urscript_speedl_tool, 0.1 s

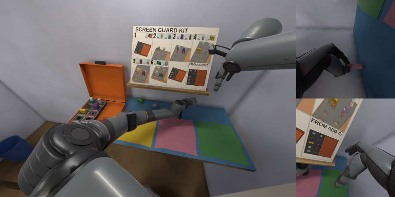R 328 252 393, 0 100 0, 57 0 82, 96, tips 17 -13 122, 29 106 123, 6 107 125, -18 107 121. L 339 566 580, 22 59 78, -96 29 5, 0, tips 15 -33 123, 24 -55 125, 6 -44 66, -13 -41 59. Base. Head 35 42. Camera 628, 0 67 74, 100 0 0

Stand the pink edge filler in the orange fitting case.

speedl(in_tool([0.000, 0.000, 0.000, 0.00, 0.00, 0.00]), a=5) # right
rq_move(0) # right
set_thumb([0.000, 0.000, 0.000]) # right
set_index([0.000, 0.000, 0.000]) # right
set_middle([0.000, 0.000, 0.000]) # right
set_ring([0.000, 0.000, 0.000]) # right
speedl(in_tool([0.021, 0.030, -0.121, 0.20, 0.07, 0.15]), a=5) # left
rq_move(255) # left
set_thumb([0.000, 0.000, 0.000]) # left
set_index([0.000, 0.000, 0.000]) # left
set_middle([0.000, 0.000, 0.000]) # left
set_ring([0.000, 0.000, 0.000]) # left
set_base([0.000, 0.000, 0.00])
set_head([0.00, 0.00])
